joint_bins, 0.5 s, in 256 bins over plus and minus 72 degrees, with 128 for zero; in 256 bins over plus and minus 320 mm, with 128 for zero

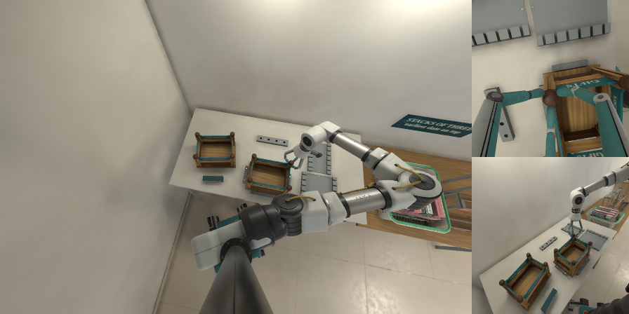R joints 52 108 -72 121 -88 69 85, 269 -457 165, 0 3 -100, -32 95 3, 28, tips 0 -19 199, 17 11 200, -19 12 200. Torso joints 453. Base. Camera 30 -32 1134, 36 -12 -92, -34 -94 -1

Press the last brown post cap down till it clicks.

129 130 134 134 130 133 133 65 128 125 128 132 130 128 125 129 128 128 128 128 128
